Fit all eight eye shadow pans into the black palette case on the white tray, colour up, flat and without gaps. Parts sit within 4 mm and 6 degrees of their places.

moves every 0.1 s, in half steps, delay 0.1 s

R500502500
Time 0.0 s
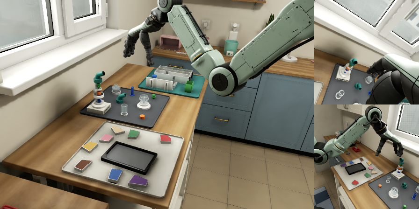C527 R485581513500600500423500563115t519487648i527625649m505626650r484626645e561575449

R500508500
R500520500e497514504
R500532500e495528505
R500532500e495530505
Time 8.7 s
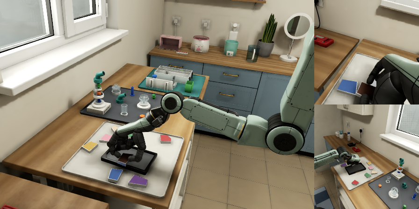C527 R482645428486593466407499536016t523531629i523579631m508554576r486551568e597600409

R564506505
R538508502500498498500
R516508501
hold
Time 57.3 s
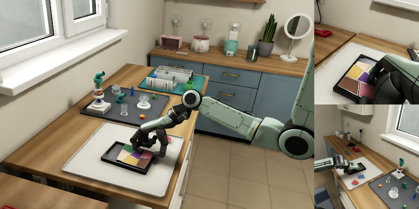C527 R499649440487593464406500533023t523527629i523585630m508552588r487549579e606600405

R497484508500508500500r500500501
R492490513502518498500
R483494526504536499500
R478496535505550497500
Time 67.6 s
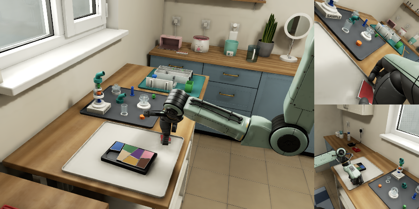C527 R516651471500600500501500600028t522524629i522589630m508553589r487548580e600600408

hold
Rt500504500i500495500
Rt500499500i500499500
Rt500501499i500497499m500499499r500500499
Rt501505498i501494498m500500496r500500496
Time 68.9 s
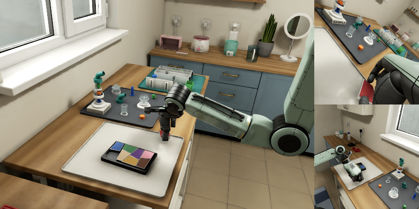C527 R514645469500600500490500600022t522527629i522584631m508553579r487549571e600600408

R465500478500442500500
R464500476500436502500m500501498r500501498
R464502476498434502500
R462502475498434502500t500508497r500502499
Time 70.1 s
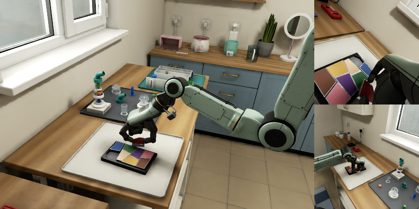C527 R489645453501600501400501500023t522527629i522584631m508554576r487552568e594600412

R462502475498434502500
R462500475498436502500
R462500475498436500500
R462502475498434500500
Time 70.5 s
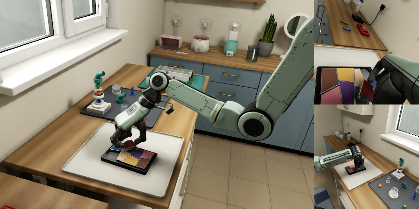C527 R481645447500600501412500452023t522527629i522584631m508554576r487552568e580597421

R462502475498434500500
R462502475498436500500
R463502478500440500500
R469502479500448500500
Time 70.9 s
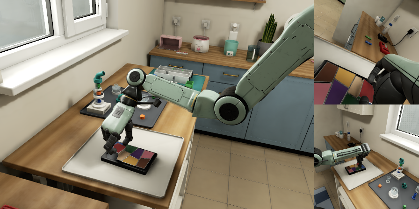C527 R472645441500600500447500415023t522527629i522584631m508554576r487552568e563589429

R478504486498462500500
R487504492500476500500
R494502497500490500500
hold
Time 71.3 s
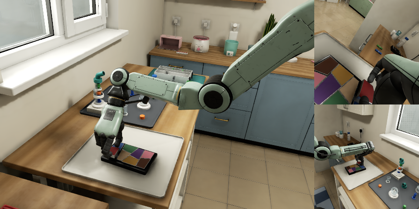C527 R468645438500600500470500405023t522527629i522584631m508554576r487552568e550582432

hold
hold
R500506500500500498500
R502510500499500496500
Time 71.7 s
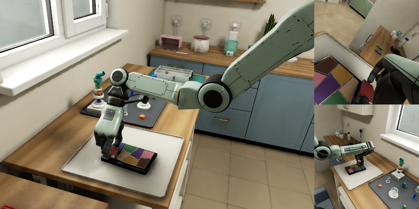C527 R468645438500600500470500405023t522527629i522584631m508554576r487552568e549581432

R500510500
R500512500
R504510503
hold
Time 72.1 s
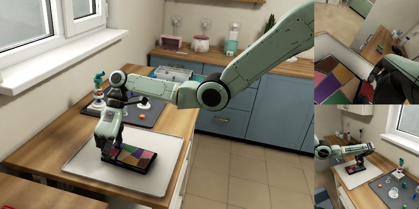C527 R468648438502600499470500405023t522527629i522584631m508554576r487552568e548580433

R502502502
R502504502
R502508502
R500510500
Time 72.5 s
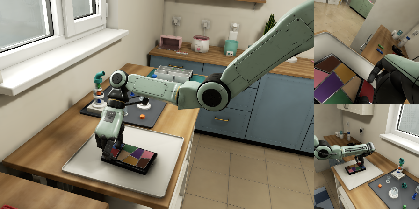C527 R469648439502600499470500405023t522527629i522584631m508554576r487552568e549581433

R500508500
R500506500t500506498i501494498
Rt500502499i500498499
Rt500499500i500501500
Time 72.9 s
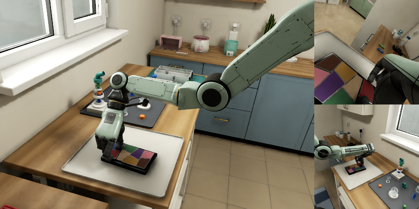C527 R469649439502600499470500405023t522527629i522584631m508554576r487552568e549581433

hold
Rt500498500i500501500
Rt500497500i500504500m500499504r500498504
Rt500498500m500500507r500497507
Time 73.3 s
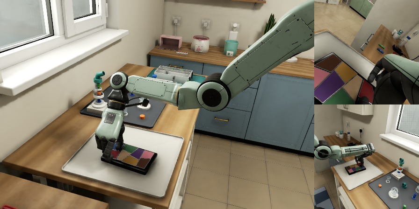C527 R469649439502600499470500405025t522526629i522585631m508554576r487552568e549581433

Rm500500507r500497508
Rm500500507r500499507
R500500500m500499506r500500505
R500498500m500499505r500500503
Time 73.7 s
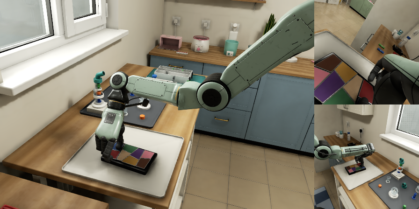C527 R469649439502600499470500405028t522524629i522589631m508553585r487548577e549581433

R500488500
R498478498t500499500i500501500
R496474489t497495505i498504505
R492470476t495492511i498504508
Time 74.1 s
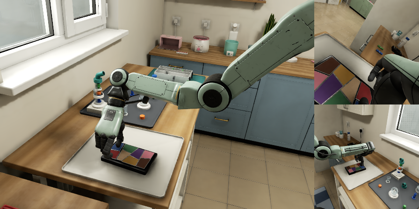C527 R469645438501600499470500405028t522524629i522589631m508552589r487548579e549581433

R483450455t496492513i498508512
R476430437t499496508
R478424429
R479428434t501500501
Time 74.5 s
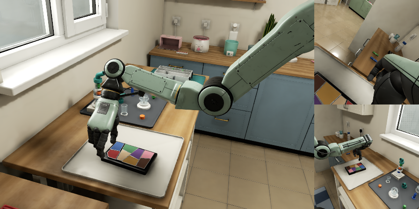C527 R465632427501600500470500405041t518515643i520598644m508552589r487548579e549582429

R484446451
R489468470t501499500
R494486487
Rt500499500
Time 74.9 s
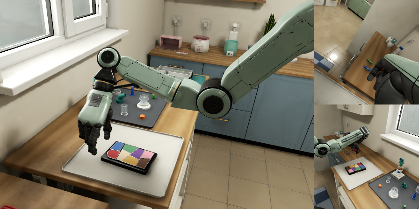C527 R462621418501600500470500405041t520515643i520598644m508552589r487548579e546581424

hold
hold
hold
hold
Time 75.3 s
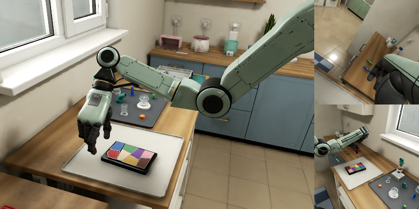C527 R462621418502600499470500405042t520514643i520598644m508552589r487548579e546581424

hold
hold
hold
hold
